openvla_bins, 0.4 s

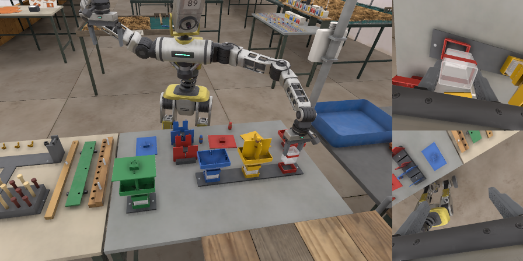R -388 -388 1025, -3 79 61, -99 -9 8, 110. L 443 100 1082, -3 79 61, -98 10 -19, 55. Base. Camera 1651, 3 -79 -61

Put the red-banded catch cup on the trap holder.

128 128 128 128 128 128 255 132 142 136 129 133 131 124 128 128 128
